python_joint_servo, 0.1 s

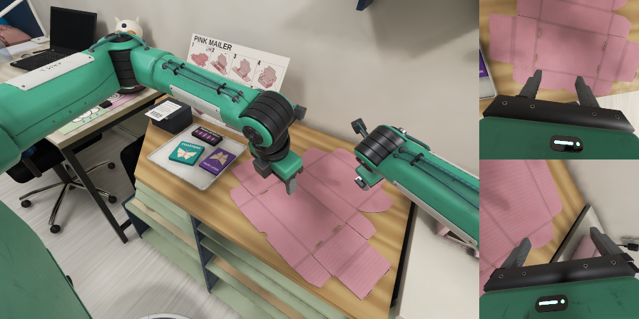R joints 90 34 -100 91 46 -68 4, 768 -192 123, 66 -13 -74, 66 -36 66, 110. L joints 90 21 -91 109 72 -84 77, 552 -10 144, 30 -7 -95, -21 -98 0, 62. Torso joints 532. Base. Camera 201 -178 575, 55 46 -70, 65 -76 1
right.servo_j([1.567, 0.596, -1.750, 1.594, 0.810, -1.185, 0.078])
right.gripper.move(0.110)
left.servo_j([1.571, 0.364, -1.590, 1.900, 1.255, -1.472, 1.340])
left.gripper.move(0.062)
torso.move(0.532)
base.move(0.000, 0.000, 0.000)

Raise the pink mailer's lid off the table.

right.servo_j([1.574, 0.579, -1.724, 1.528, 0.978, -1.207, -0.026])
right.gripper.move(0.096)
